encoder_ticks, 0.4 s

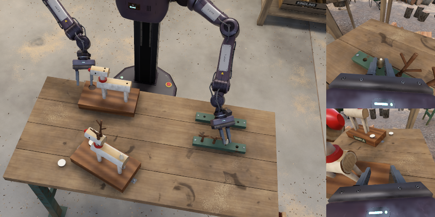R joints 69 78 -98 127 -8 -38 -89, 529 -220 130, 80 17 -57, 21 -98 0, 58. L joints 80 58 -116 65 -9 -24 -60, 700 543 63, 76 37 -54, 43 -90 0, 20. Torso joints 739. Base. Camera 1550 259 1547, -55 -3 -83, -15 99 6
2835,2932,934,3491,1954,1610,1036,58,2964,2706,724,2785,1950,1773,1360,20,739,0,0,2048

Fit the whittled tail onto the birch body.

2835,2932,934,3491,1953,1610,1037,58,3025,2805,733,2976,1924,1715,1304,10,739,0,0,2048
